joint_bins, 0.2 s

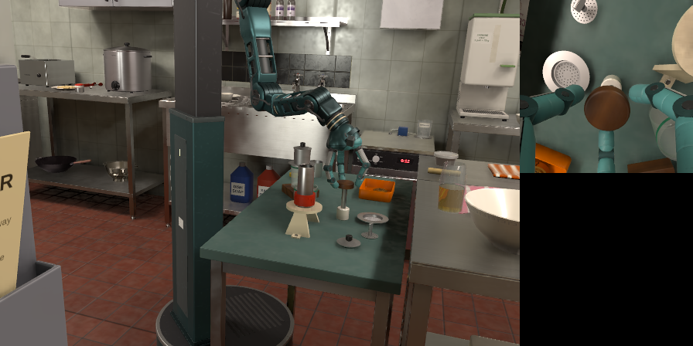R joints 86 12 90 23 -58 144, 150 -465 912, 2 -17 -99, -55 82 -15, 55, tips 0 -35 153, 31 18 152, -31 18 152. Torso joints 803. Base. Camera -676 -1467 1278, 46 85 -26, 88 -47 3

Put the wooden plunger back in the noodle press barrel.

128 128 126 128 130 128 81 128 131 128 126 127 128 130 127 128 128 128 128 128
